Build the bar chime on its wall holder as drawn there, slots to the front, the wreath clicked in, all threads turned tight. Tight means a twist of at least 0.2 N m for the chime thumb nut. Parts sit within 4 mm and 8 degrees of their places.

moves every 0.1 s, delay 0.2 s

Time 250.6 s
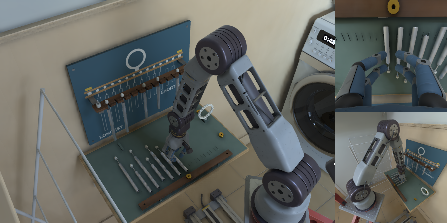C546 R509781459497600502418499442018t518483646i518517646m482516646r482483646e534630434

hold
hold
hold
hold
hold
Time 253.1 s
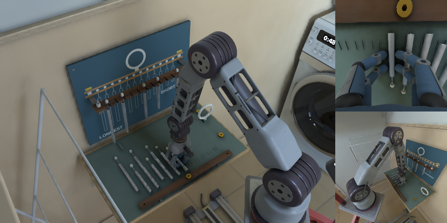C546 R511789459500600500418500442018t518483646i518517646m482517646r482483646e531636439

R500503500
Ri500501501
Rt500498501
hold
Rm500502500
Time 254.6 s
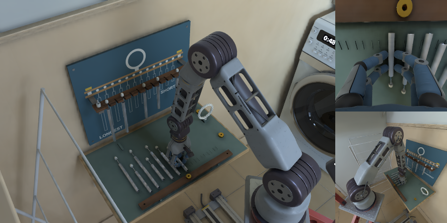C546 R511789459500600500418500442011t518487647i518514646m482513647r482486647e531636439

Rt500502499i500495499m500496499r500504499
Rt500505497i500489496m500491496r500508496
Ri500488496m500491496r500509496
Ri500491496
R500502499i500492497
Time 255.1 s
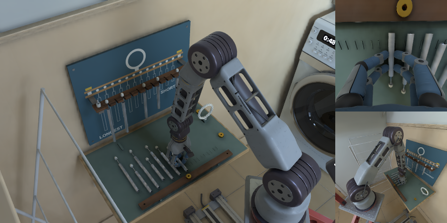C546 R511790459500600500418500442008t518488646i518513646m482512646r482487646e531636439

R500496499
R500487501501500501500
R498476508505501505500
R497471515509501510500
R496474519514500514500
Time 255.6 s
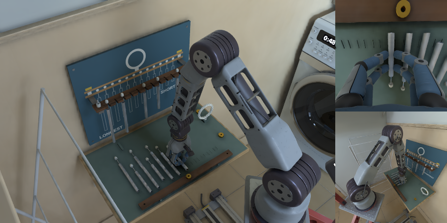C546 R510784460497600503418500443008t518488646i518513646m482511646r482487646e533632437

R496478522518499516500
R496481523520499517500
R496481524520500517500
R496482524521500516500
R496481524522500516500
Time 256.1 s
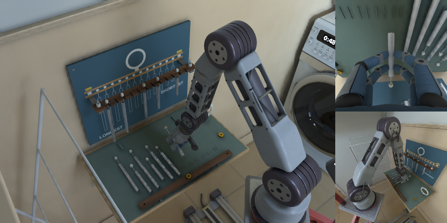C546 R507772473470589533419495441008t518488646i518513646m482511646r482487646e542624434

R496481524522500516500
R497481524522500516500
R497480524522500516500
R498479523522501515500
R500477523522502515500
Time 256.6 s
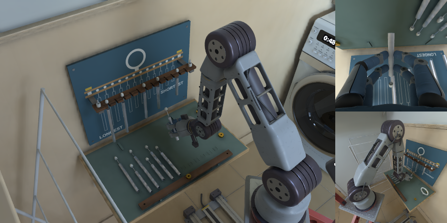C546 R505761486448558563421495439008t518488646i518513646m482511646r482487646e542630441

R502474522522502515500
R504468522522502514500
R506462522521503513500
R506460522517503510500
R506463521513503508500
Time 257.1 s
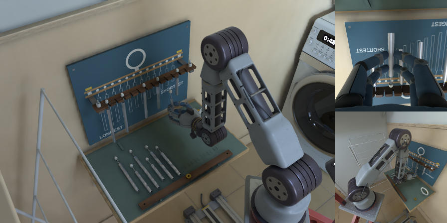C546 R506744499442516580419499441008t518488646i518513646m482511646r482487646e541639451

R504472515509502505500
R502484509505502503500
R500493504
hold
R500500500
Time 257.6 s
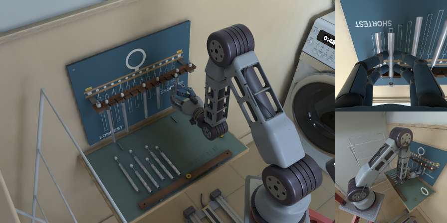C546 R508731505444500583417500444008t518488646i518513646m482511646r482487646e545637451

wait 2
R497500503501500499500
R495501507502500498500
R492501511
R491501513
R492503512500500499500
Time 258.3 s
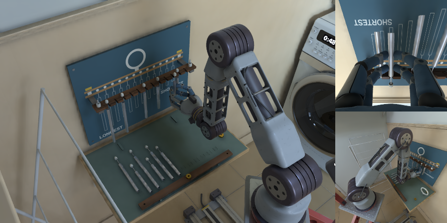C546 R507731507444500583417502444008t518488646i518513646m482511646r482487646e544637451

R494505509
R497505505
R499505501
R500503500
hold
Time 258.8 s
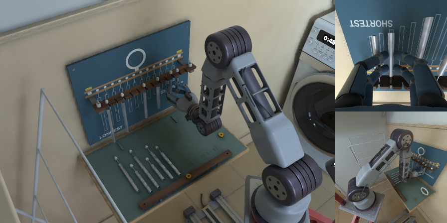C546 R503733512444500583417503444008t518488646i518513646m482511646r482487646e543639452

hold
R500501500t500504498i500494498m500494497r500507497
R501502499t500501499i500498499m500498499r500502499
R504501494t500499500i500501500m500501500r500499500
R508502487499500500500
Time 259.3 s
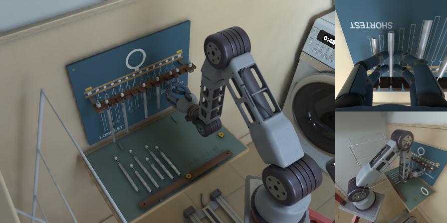C546 R503734512444500583417503444009t518488646i518513646m482512646r482487646e543640453

R509507479495499498500t500499500i500501500m500501500r500499500
R506513474490498495500t500497500i500503500m500503500r500497500
R499519474484497491500t500496500m500504500r500497500
R494524476478497489500r500497500
R492527475475498487500m500503500
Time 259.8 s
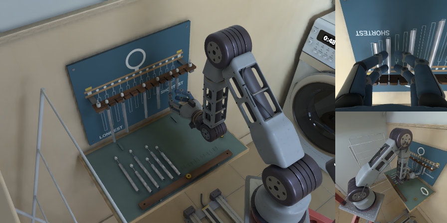C546 R506740501443515580419501442015t518485646i518515646m482514646r482485646e543636449

R493527474474498486500i500501501
R493527472474498486500
R494526471475498486500
R495526470476499485500
R496526470476499484500
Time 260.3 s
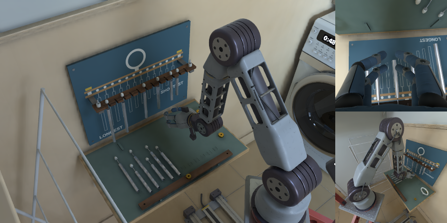C546 R503756486449561561420493440018t518483646i518517647m482517646r482483646e545624436

R496526470476499483500
R496526471476500482500
R497526471477500481500
R497526471478500481500
R498527472479500481500
